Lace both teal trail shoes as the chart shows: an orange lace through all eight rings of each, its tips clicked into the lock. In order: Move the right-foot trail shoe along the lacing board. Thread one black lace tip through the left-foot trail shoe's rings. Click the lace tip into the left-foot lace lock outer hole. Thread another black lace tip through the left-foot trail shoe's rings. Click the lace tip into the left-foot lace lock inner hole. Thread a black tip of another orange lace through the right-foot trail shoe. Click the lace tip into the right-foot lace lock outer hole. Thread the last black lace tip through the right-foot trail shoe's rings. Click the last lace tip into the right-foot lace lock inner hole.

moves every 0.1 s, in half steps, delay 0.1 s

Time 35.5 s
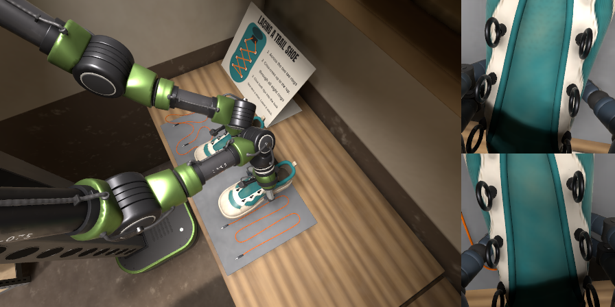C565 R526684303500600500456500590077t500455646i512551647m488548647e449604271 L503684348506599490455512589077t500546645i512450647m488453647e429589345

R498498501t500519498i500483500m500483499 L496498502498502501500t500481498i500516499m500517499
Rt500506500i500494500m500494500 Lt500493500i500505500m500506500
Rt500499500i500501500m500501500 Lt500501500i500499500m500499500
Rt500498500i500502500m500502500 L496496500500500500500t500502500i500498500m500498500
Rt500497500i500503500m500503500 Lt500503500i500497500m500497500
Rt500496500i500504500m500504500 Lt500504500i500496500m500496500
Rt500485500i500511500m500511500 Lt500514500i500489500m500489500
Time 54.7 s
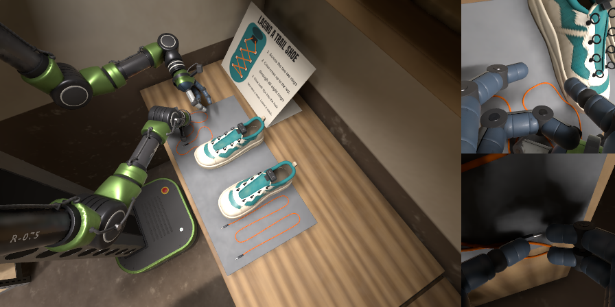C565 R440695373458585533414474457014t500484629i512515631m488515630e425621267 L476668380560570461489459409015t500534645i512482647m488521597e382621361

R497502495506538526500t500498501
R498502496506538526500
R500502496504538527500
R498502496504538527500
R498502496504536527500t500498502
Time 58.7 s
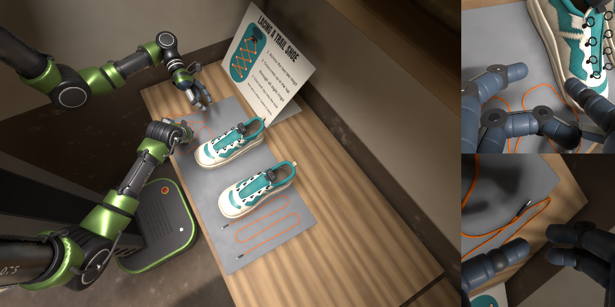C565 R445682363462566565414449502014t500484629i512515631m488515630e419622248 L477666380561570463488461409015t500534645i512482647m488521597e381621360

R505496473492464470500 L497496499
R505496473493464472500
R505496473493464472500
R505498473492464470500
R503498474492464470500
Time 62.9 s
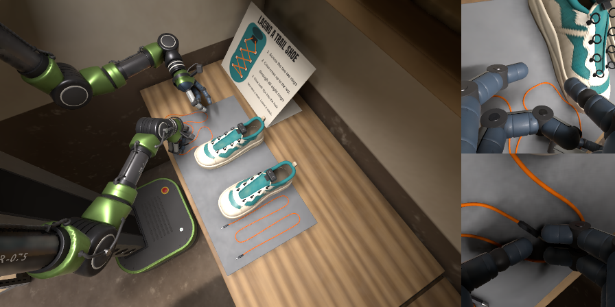C565 R451697351507600496465499407006t500487629i512510631m488511630e421622254 L476668380560570461489459409015t500534645i512482647m488521597e382621361

Rt500505500i500495500m500495500
Rt500505500i500496500m500496500
Rt500501500i500499500m500499500
Rt500502499i500498499m500498499
Rt500504498i500496498m500497498
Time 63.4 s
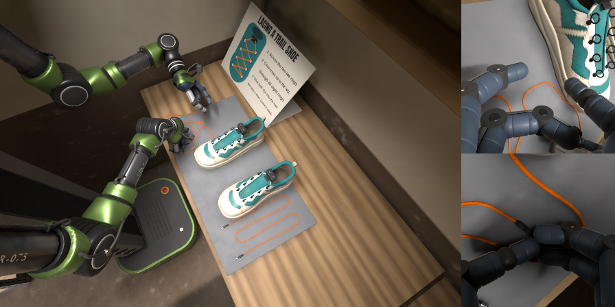C565 R451697350507600496465499407000t500493629i512505631m488505630e421622254 L476668380560570461489459409015t500534645i512482647m488521597e382621361

Rt500505498m500496498
Rt500504498i500496498
hold
Rt500501500i500498499m500499500 Lt500498500
Lt500488501
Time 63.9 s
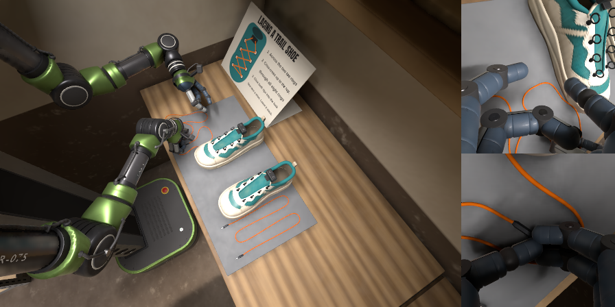C565 R451698350507600496464498407000t500495628i512504630m488503629e421622254 L476668380560570461489459409015t500534645i512482647m488521597e382621361

Lt500489502
Lt500488501
Lt500487499
Lt500485498
Lt500488498
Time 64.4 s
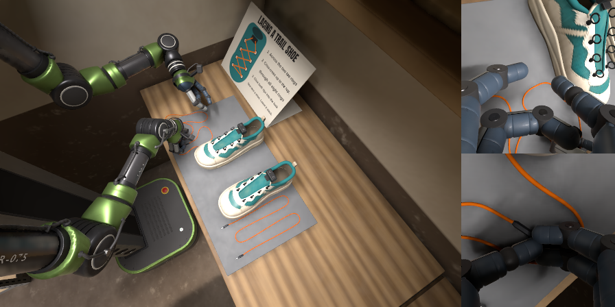C565 R451698350507600496464498407000t500495628i512504631m488503630e421622254 L476668380560570461489459409001t500520647i512482647m488521597e382621361

hold
hold
hold
R499492498 L496498495
R497482499 L491496491
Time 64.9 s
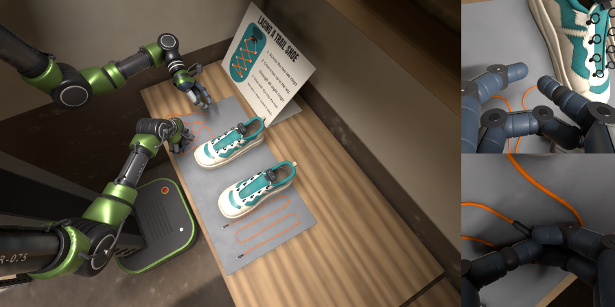C565 R451698350507600496464498407000t500495628i512504631m488503630e421622254 L476668380560570461489459409000t500508645i512482647m488521597e382621361

R497476499503500501500m500498499 L488494488497498499500
R495474498504504503500 L485494487
R494474496510512511500 L485494487
R495474498516520519500 L485494487
R495476498519526526500 L485494487
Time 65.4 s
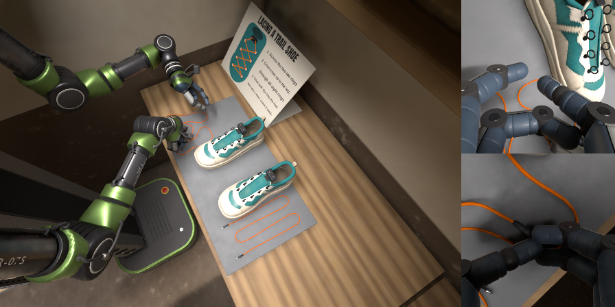C565 R450693350503600499461500408000t500495628i512504631m488504630e421622252 L474667378560570461490458410000t500508645i512482647m488521597e379622359

R496476500520528528500 L487494486
R495478498521530530500 L487494486497498499500
R495478498521530530500 L487494486
R495478498520530528500 L485494487
R497478499518530529500 L486494489
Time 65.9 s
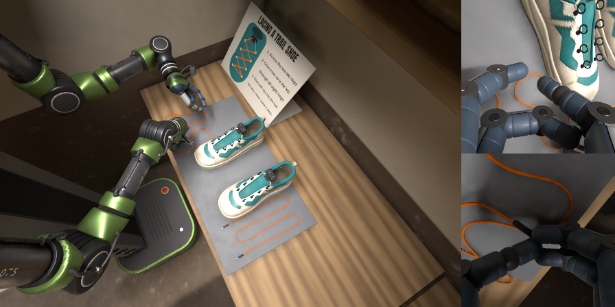C565 R449688350482597517440503420000t500495628i512504631m488503630e419622246 L471666375561569461490457410000t500508645i512482647m488521597e376622355

R500478500518530529500 L486494489
R503478501519530531500 L485496487498498501500
R502478499518530529500 L487494486
R501480497517530530500 L487494486497498499500
R504480494517530530500 L487494486497500499500
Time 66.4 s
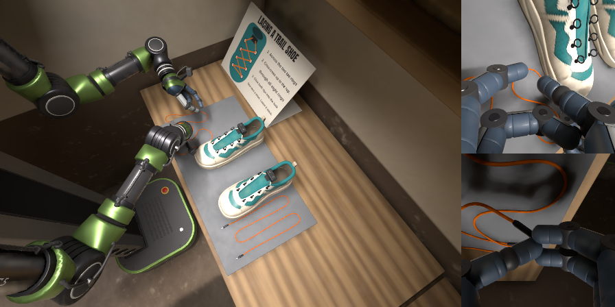C565 R449683351469589533425498434000t500495628i512504631m488503630e417622244 L469665373561569461491457410000t500508645i512482647m488521597e373622353

R505480491517530532500 L487496486
R506480488517530532500 L490496485498500501500
R506480490517530532500 L492496484496500502500
R507482492515530531500 L495496485496502502500
R509484491515530531500 L496498487
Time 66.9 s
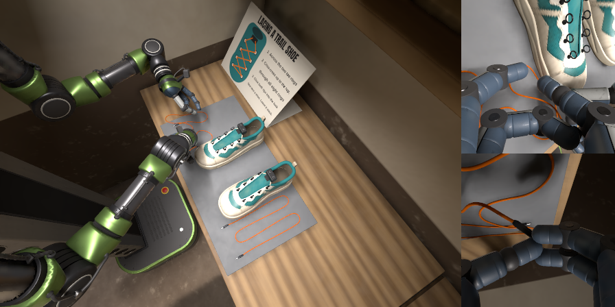C565 R450679350459575552414487451000t500495628i512504631m488503630e414621240 L467664370561568459491455411000t500508645i512482647m488521597e371622351

R512482492515530531500 L497498488498502501500
R512482492517528532500 L497500490
R512482492517528532500 L498498492498502501500
R511484490516528532500 L499500494
R512484492516528532500 L499500494498502501500
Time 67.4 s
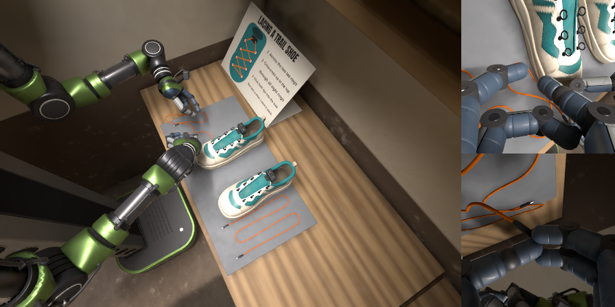C565 R453674349456556570410469469000t500495628i512504631m488503630e409620237 L466664368560568457490453412000t500508645i512482647m488521597e371622351

R512484492516528532500 L499500494
R512486492516528532500 L501500493498502501500
R511486490516528532500
R511486490516528534500 L501500493498502501500
R512484492516528534500
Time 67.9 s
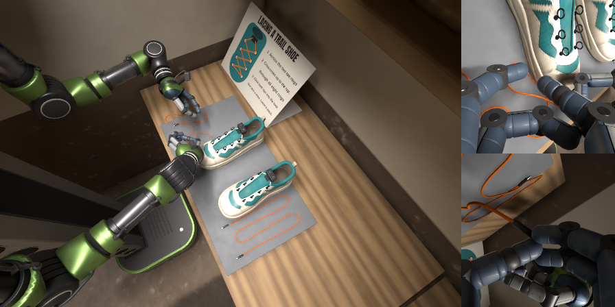C565 R455671348461537584415450483000t500495628i512504631m488503630e406620236 L467665367559568456490452413000t500508645i512482647m488521597e371622351

R514486491516526534500 L501498493498500501500
R513486494516526534500 L502498495498500501500
R514488493516526534500 L502500495498502501500
R513488496516526534500 L502500495
R513488496516526534500 L502500495498502501500
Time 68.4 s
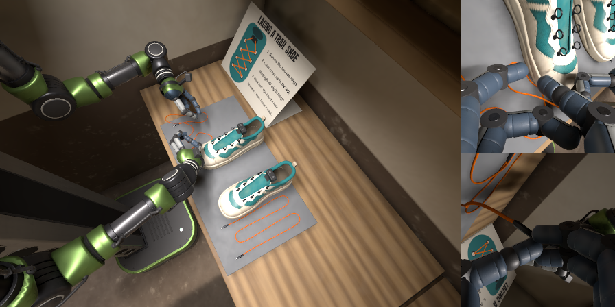C565 R459668347470519594427432490000t500495628i512504631m488503630e404619235 L467665366558568455489451413000t500508645i512482647m488521597e371622351

R513488496516524534500 L502500495
R513488496516524534500 L502500495498502501500
R513490496517524536500 L502500495
R513490496517524536500 L502500495498502501500
R513490496517524536500 L502500495
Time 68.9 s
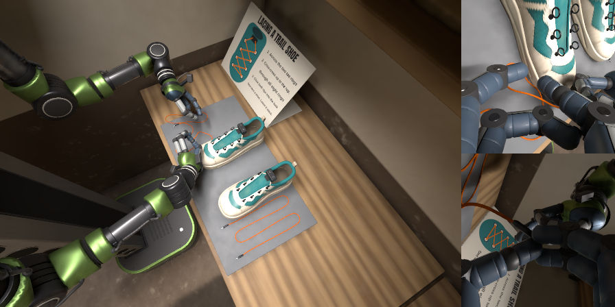C565 R463665346487499599448415493000t500495628i512504631m488503630e402619234 L468665365557568453489450414000t500508645i512482647m488521597e372622352

R512490497517522536500 L502500495498502501500
R513490498517522536500 L502500495
R514492502517522536500 L503500496498502501500
R519496507517522536500 L503500496
R519500513517522536500 L502500495498502501500
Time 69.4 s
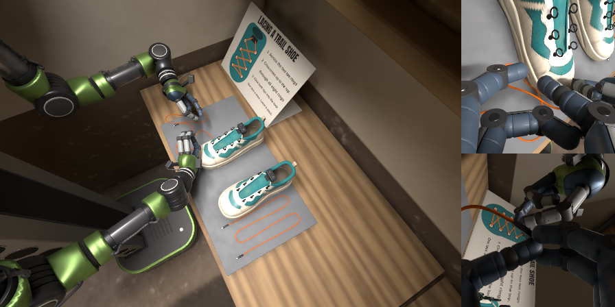C565 R467663346506486599471405488000t500495628i512504631m488503630e402619234 L469665364556567452488449415000t500508645i512482647m488521597e373622353

R522502518517522536500 L502500495
R521506521516520537500 L502500495498502501500
R523506520516520537500 L503500496
R524508517516520537500 L502500495498502501500
R523508516516522539500 L504500494
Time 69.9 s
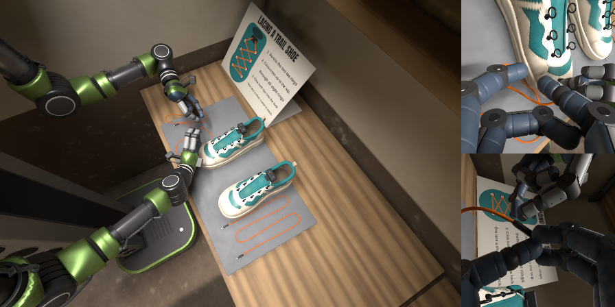C565 R472664351526479594495402479000t500495628i512504631m488503630e407620236 L470666363555567450487448416000t500508645i512482647m488521597e374622354

R522510514516522539500
R519510513517522536500 L503500496498502501500
R520510510517520536500 L503500496
R521510507517520536500 L505502496
R521510507516520539500 L502502495
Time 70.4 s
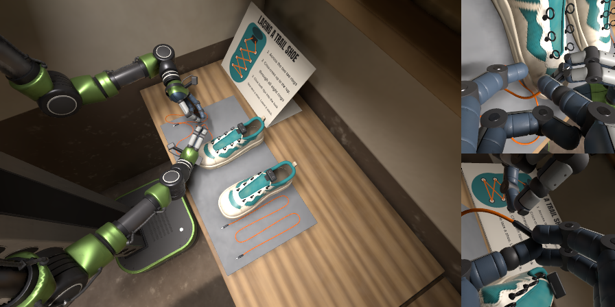C565 R477666353545477586515407468000t500495628i512504631m488503630e410621237 L471666363554567449487447416000t500508645i512482647m488521597e375622354

R519512507516522539500 L502502495498502501500
R519510507517522536500 L502500495
R519510507516520534500 L502500495
R513508505512514525500
hold
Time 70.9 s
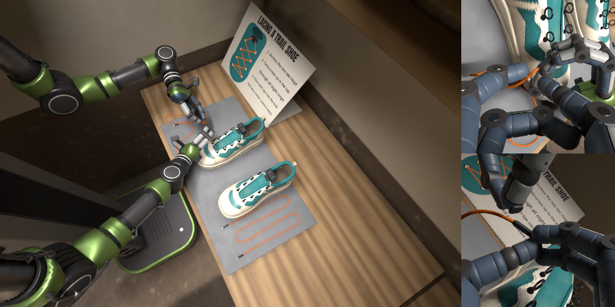C565 R482669355564482575534419452000t500495628i512504631m488503630e414621240 L471666362553567448486446417000t500508645i512482647m488521597e376622355

L499498498
hold
hold
hold
L507502492512506492500
L515506486522512485500
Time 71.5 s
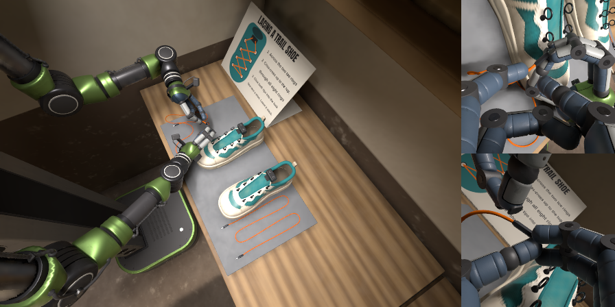C565 R483669355565483574535420451000t500495628i512504631m488503630e414621241 L472666361553567448485447416000t500508645i512482647m488521597e376622355

L518510482526514481500
L515512484522510485500
L511512490514506491500
L507510497
L504508500
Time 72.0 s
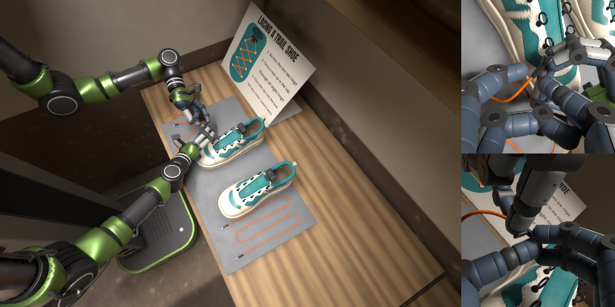C565 R483669355565483574535420451000t500495628i512504631m488503630e414621241 L475669359556569454475461411000t500508645i512482647m488521597e377622355

hold
L500500500
hold
hold
Li500505499
hold
